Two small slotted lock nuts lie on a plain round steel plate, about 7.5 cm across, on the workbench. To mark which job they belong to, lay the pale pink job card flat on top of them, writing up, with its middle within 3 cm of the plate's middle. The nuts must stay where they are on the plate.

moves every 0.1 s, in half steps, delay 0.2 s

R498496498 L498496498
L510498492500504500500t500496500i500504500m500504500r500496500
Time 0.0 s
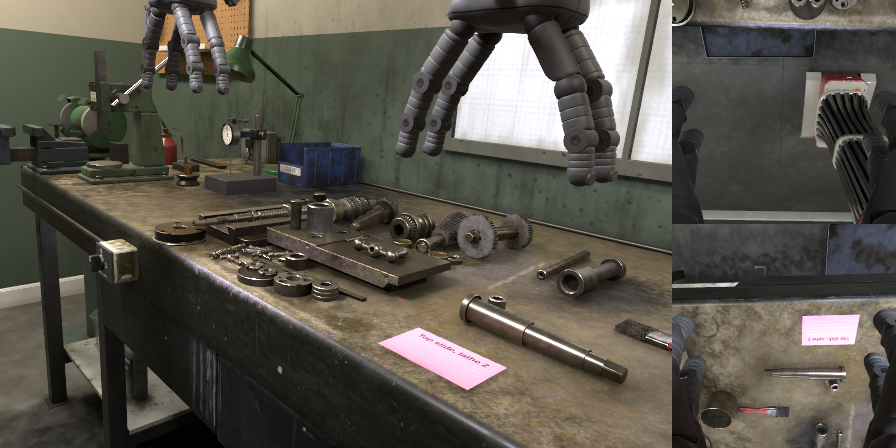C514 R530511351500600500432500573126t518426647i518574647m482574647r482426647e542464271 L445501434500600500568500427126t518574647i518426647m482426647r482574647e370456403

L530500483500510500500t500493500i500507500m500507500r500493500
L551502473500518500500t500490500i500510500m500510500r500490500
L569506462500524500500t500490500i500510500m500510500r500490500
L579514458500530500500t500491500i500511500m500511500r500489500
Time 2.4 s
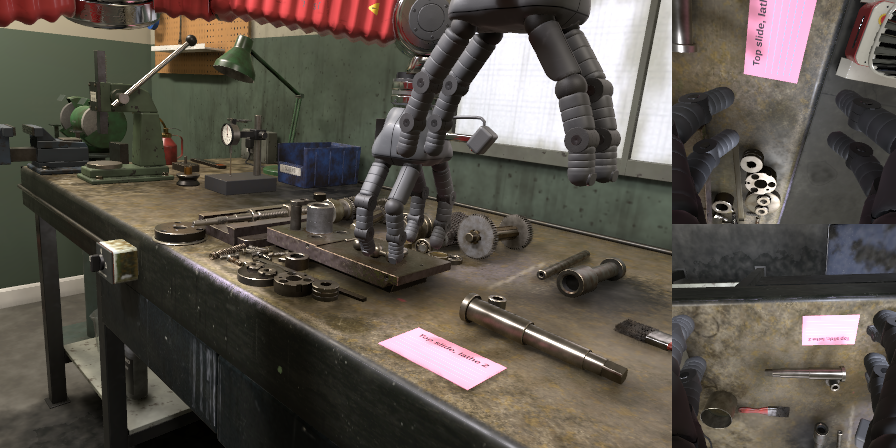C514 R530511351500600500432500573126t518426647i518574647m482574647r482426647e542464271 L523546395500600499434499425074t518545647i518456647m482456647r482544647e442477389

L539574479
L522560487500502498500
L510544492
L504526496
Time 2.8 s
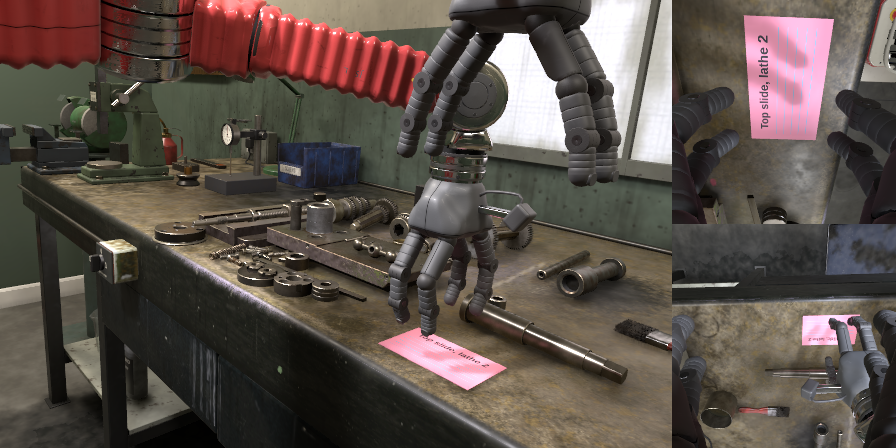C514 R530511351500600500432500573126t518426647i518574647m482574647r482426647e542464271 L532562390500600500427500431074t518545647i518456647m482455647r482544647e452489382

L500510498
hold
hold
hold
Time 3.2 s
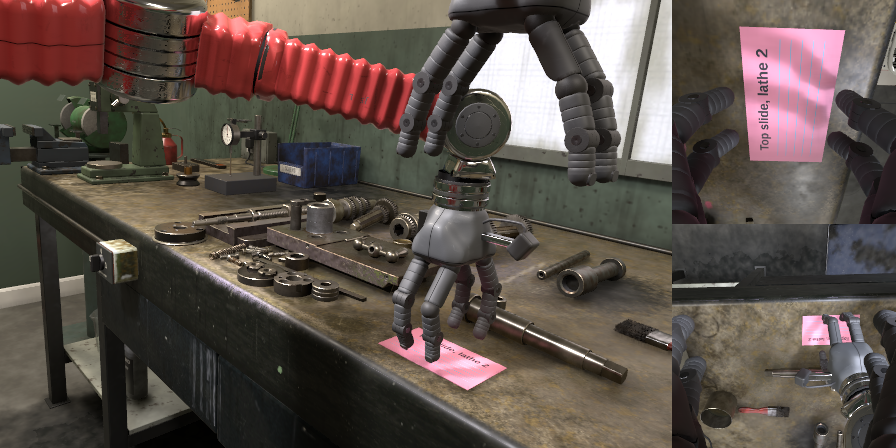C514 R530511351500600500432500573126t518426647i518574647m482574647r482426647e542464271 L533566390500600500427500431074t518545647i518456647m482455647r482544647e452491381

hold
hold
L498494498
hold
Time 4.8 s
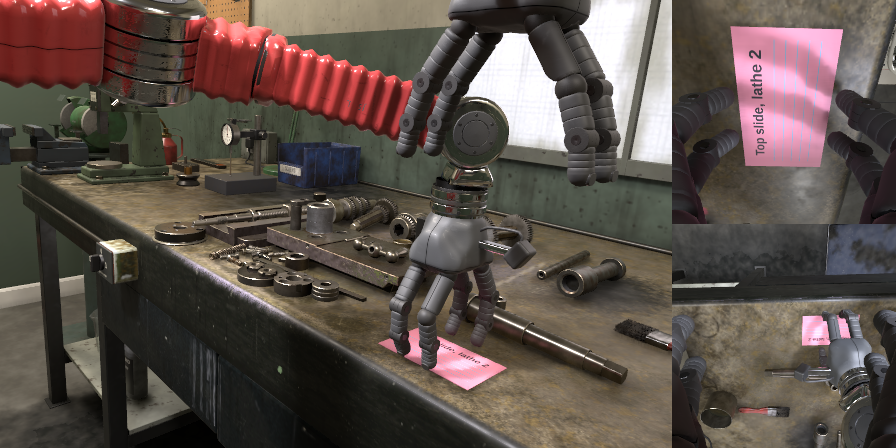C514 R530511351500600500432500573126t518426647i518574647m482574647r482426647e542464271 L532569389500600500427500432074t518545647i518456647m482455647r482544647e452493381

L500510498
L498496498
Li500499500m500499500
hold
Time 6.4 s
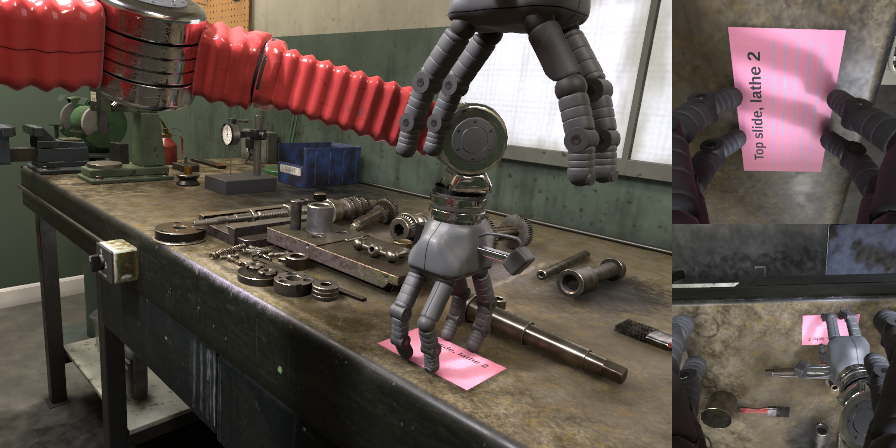C514 R530511351500600500432500573126t518426647i518574647m482574647r482426647e542464271 L532570389500600500427500432058t518537647i518463647m482463647r482537647e452493381

Lt500495500i500500499
Lt500497499i500504499m500504499r500496499
Lt500495499i500508499m500508499r500492499
hold
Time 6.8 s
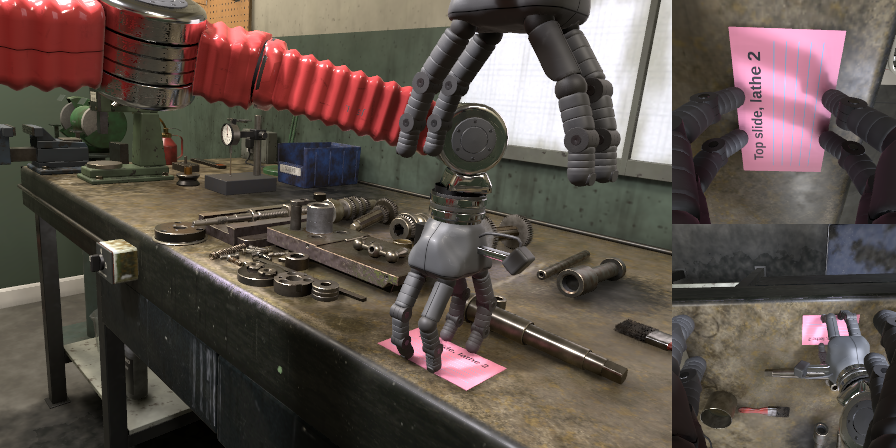C514 R530511351500600500432500573126t518426647i518574647m482574647r482426647e542464271 L532570389500600500427500432055t518535647i518463646m482463647r482537647e452493381

L498492500
L498482500
L492466506
L482452514
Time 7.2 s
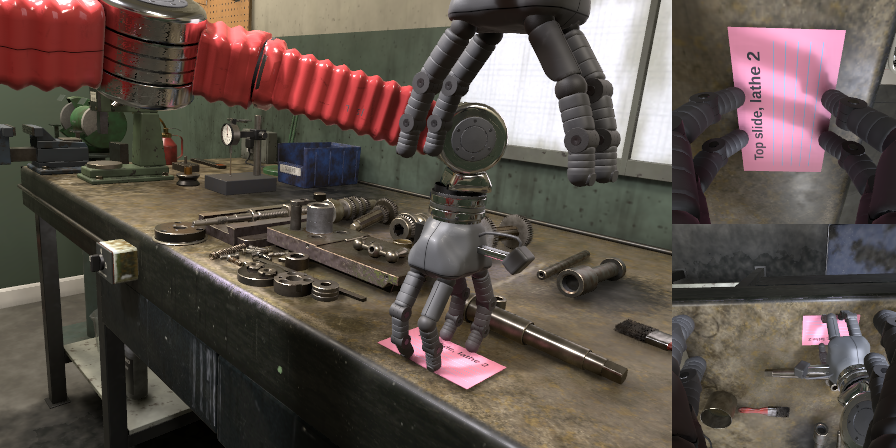C514 R530511351500600500432500573126t518426647i518574647m482574647r482426647e542464271 L532568389500600500427500432055t518535647i518463647m482463647r482537647e452492381

L463446531
L445448549
L430456564
L422466570
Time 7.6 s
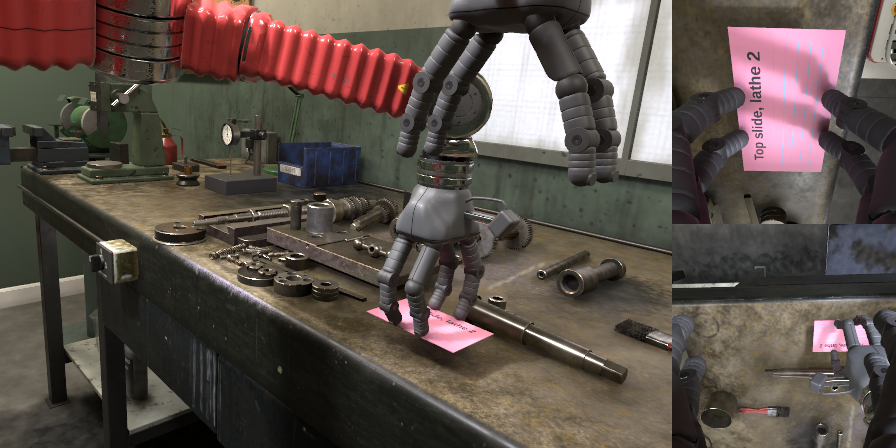C514 R530511351500600500432500573126t518426647i518574647m482574647r482426647e542464271 L525559396500600500427500432055t518535647i518464647m482463647r482537647e444485389

L416474576
Re500500500 L416480576e423482546
L416488574e427488540
L416492576e429494536
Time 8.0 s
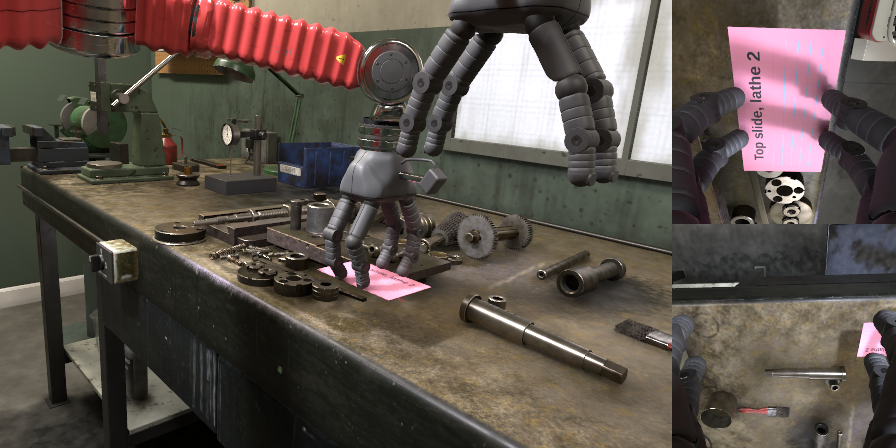C514 R530511351500600500432500573126t518426647i518574647m482574647r482426647e542464271 L508553412500600500427500432055t518535647i518464647m482463647r482537647e427481400

L414496578e427500532
L414500576e431504528
L416508574e437508524
L420510574e440506518
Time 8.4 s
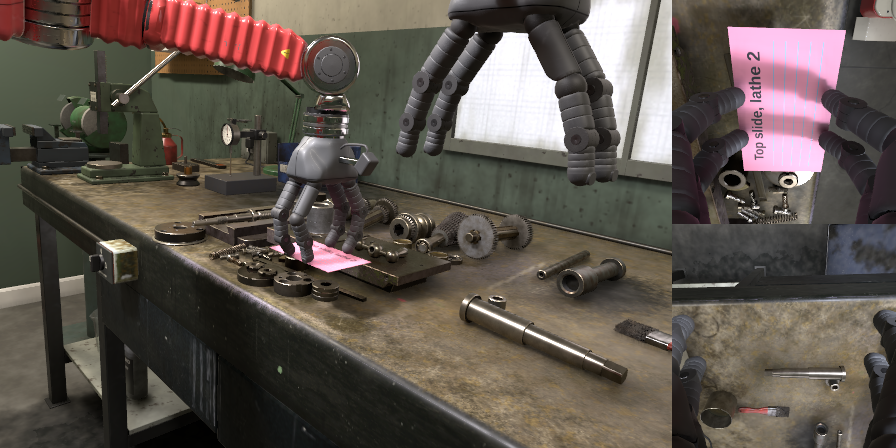C514 R530511351500600500432500573126t518426647i518574647m482574647r482426647e542465271 L490553428500600500427500432055t518535647i518464647m482463647r482537647e411480407

L428520566e450516515
L437532554e464520511
L463534535e480520505
L480536519
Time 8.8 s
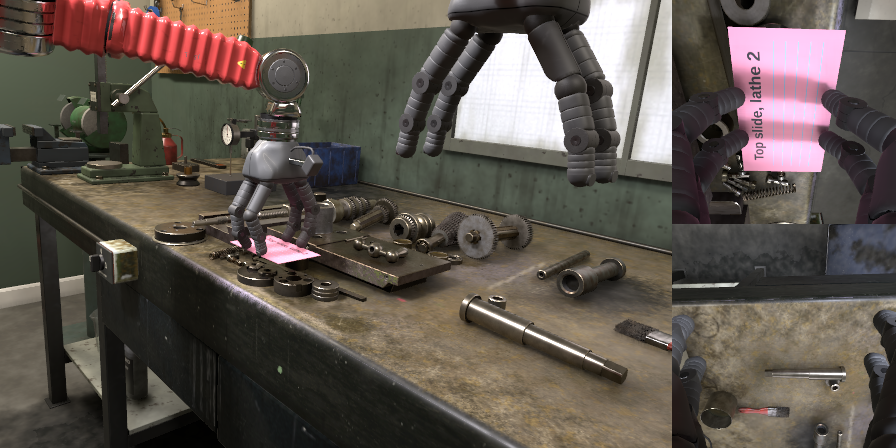C514 R530511351500600500432500573126t518426647i518574647m482574647r482426647e542464271 L474558442500600500427500432055t518535647i518464647m482463647r482537647e400483411

L492526504
L496516500
hold
L500500498
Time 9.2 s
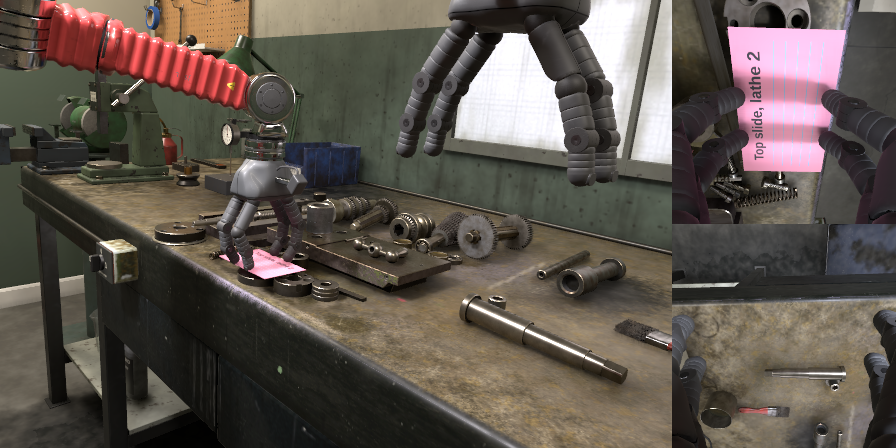C514 R530511351500600500432500573126t518426647i518574647m482574647r482426647e542464271 L472564445500600500427500432055t518535647i518464647m482463647r482537647e399486411

hold
hold
Lt500495499
Lt500497499i500505499m500505499r500495499
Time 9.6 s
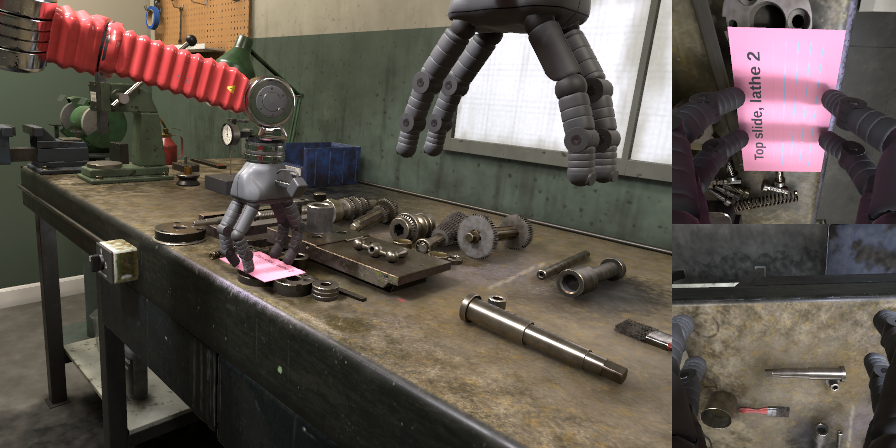C514 R530511351500600500432500573126t518426647i518574647m482574647r482426647e542464271 L472565445500600500427500432055t518535647i518464647m482463647r482537647e399486411

Lt500503500i500499500m500499500r500501500
Lt500509500i500493500m500493500r500507500
Lt500510500i500491500m500491500r500508500
Li500491500m500491500
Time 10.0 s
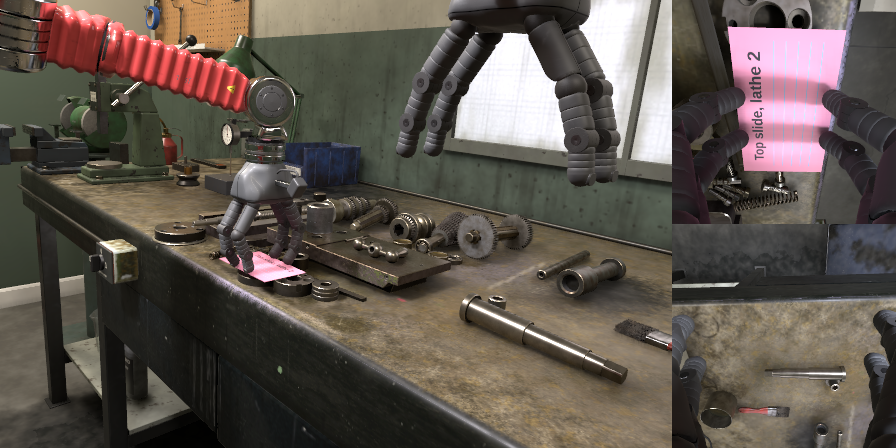C514 R530511351500600500432500573126t518426647i518574647m482574647r482426647e542464271 L472565445500600500427500432059t518538647i518462647m482462647r482538647e399486411

Li500493500m500493500
Li500498500m500498500
Li500501500m500501500
L498488498
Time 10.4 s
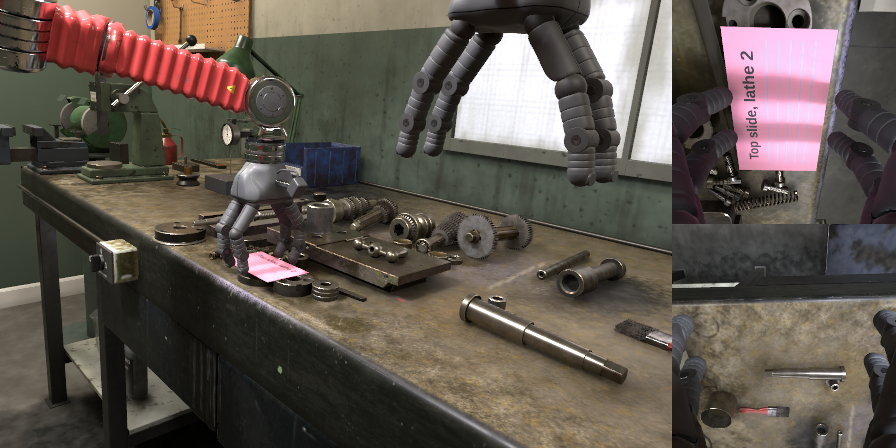C514 R530511351500600500432500573126t518426647i518574647m482574647r482426647e542464271 L472565445500600500427500432075t518545647i518453647m482453647r482545646e399486411

L498474498
L496450496
L494428492
L490414484
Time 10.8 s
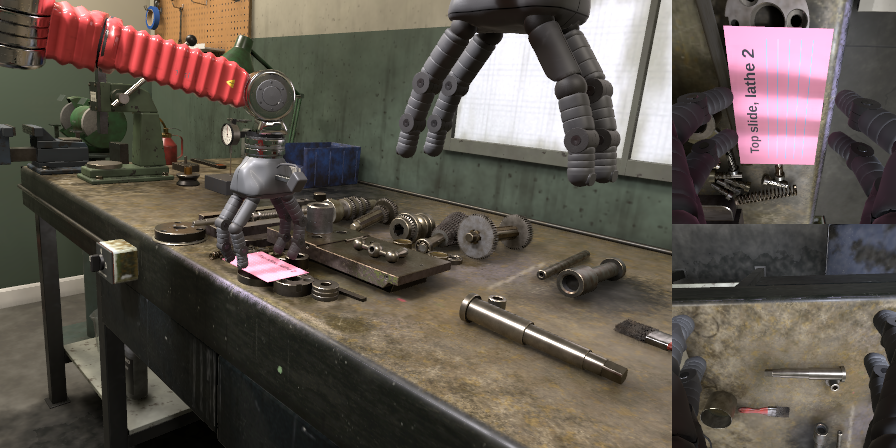C514 R530511351500600500432500573126t518426647i518574647m482574647r482426647e542464271 L472560444500600500427500432074t518545647i518455647m482455647r482545646e398484411

L483404476
L481416474e472458495
L481438476
L488464484
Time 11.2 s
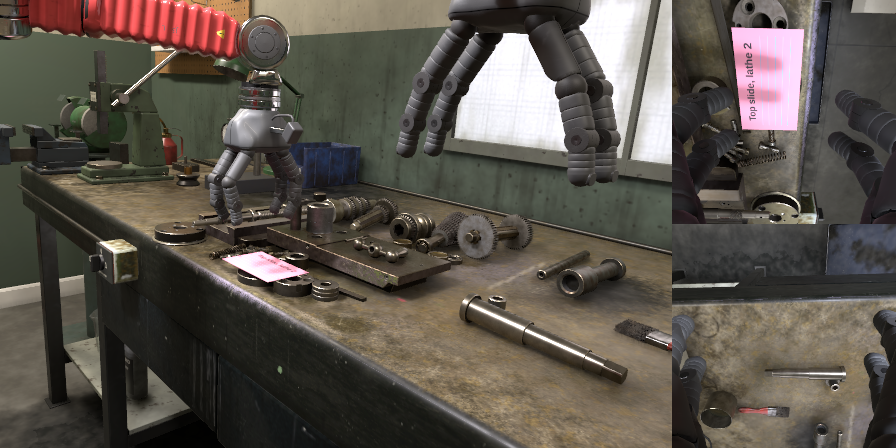C514 R530511351500600500432500573126t518426647i518574647m482574647r482426647e542465271 L469542440500600500427500432074t518545647i518455647m482455647r482545646e392476410

L494484492
hold
hold
hold
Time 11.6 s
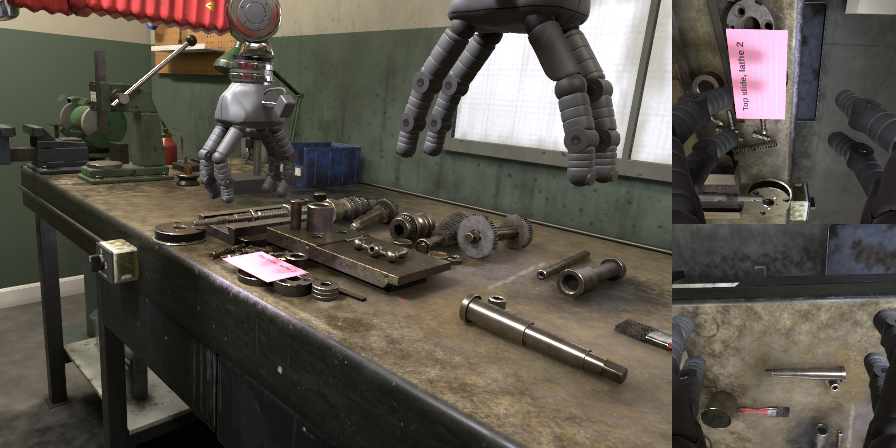C514 R530511351500600500432500573126t518426647i518574647m482574647r482426647e542465271 L467537438500600500427500432074t518545647i518455647m482455647r482545646e390473410

hold
hold
hold
hold
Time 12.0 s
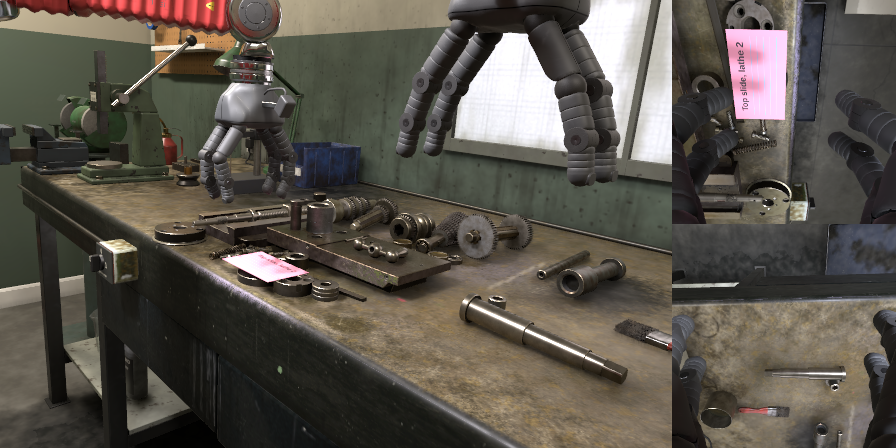C514 R530511351500600500432500573126t518426647i518574647m482574647r482426647e542465271 L467537438500600500427500432074t518545647i518455647m482455647r482545646e390474410

hold
hold
hold
hold
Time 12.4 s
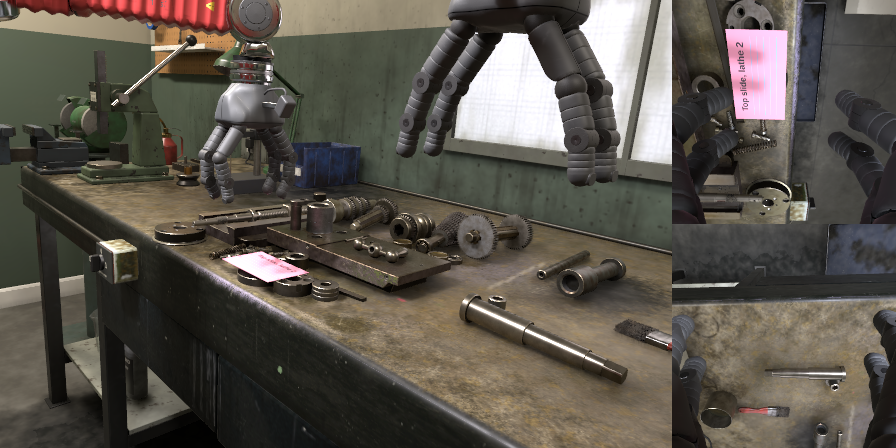C514 R530511351500600500432500573126t518426647i518574647m482574647r482426647e542465271 L467537438500600500427500432074t518545647i518455647m482455647r482545646e390474410

done
